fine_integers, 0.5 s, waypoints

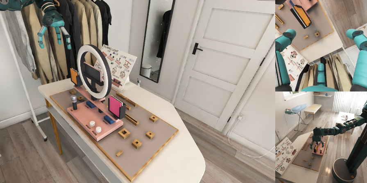R 648 110 375, -3 -1 -100, -7 100 -1, 125, tips 0 -71 153, 61 35 153, -61 35 153. Base. Camera 26 -523 595, 84 21 -51, 31 -94 11
64773,11038,37535,1063,-31054,190,12516,0,-7105,15298,6135,3542,15308,-6126,3537,15290,0,0,0

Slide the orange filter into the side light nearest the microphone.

64847,11089,37563,1074,-31049,171,14780,0,-8396,15303,7336,4242,15308,-7326,4237,15290,5,0,-3
